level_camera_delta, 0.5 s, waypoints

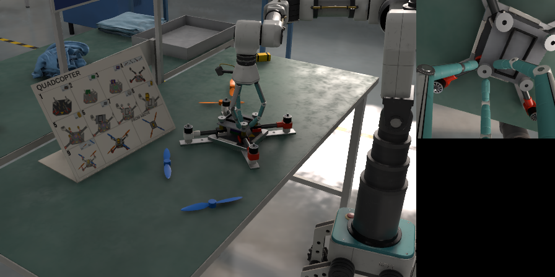R 111 730 1411, 0 100 1, 67 0 74, 31, tips 0 -22 200, 19 11 199, -19 11 200. Base. Camera 817, 0 49 87, 100 0 0

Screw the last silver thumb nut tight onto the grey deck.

R500503500500460500499t500501500i500499500m500500500 B500500500
